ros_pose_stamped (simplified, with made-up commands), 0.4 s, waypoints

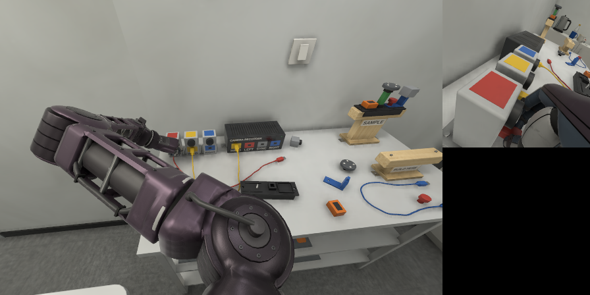R 393 -539 47, 9 -29 -95, -93 -36 3, 10, tips 10 26 104, 20 48 106, 5 49 105, -9 36 47, -19 35 43. Base. Head -75 41. Camera 72 -83 528, 19 -73 -66, -97 -26 0
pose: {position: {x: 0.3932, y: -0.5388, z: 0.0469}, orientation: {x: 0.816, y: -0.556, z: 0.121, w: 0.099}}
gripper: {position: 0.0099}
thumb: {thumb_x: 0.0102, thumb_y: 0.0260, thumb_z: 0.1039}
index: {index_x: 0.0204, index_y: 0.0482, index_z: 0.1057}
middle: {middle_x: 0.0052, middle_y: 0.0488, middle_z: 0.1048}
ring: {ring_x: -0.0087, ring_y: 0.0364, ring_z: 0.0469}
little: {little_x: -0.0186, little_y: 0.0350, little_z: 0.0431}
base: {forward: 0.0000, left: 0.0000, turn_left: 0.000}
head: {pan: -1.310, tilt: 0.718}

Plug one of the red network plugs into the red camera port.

pose: {position: {x: 0.3934, y: -0.5380, z: 0.0500}, orientation: {x: 0.818, y: -0.554, z: 0.121, w: 0.098}}
gripper: {position: 0.0276}
thumb: {thumb_x: 0.0114, thumb_y: 0.0158, thumb_z: 0.1042}
index: {index_x: 0.0216, index_y: 0.0615, index_z: 0.1061}
middle: {middle_x: 0.0037, middle_y: 0.0601, middle_z: 0.1052}
ring: {ring_x: -0.0087, ring_y: 0.0364, ring_z: 0.0479}
little: {little_x: -0.0177, little_y: 0.0340, little_z: 0.0430}
base: {forward: -0.0001, left: 0.0001, turn_left: 0.000}
head: {pan: -1.302, tilt: 0.717}
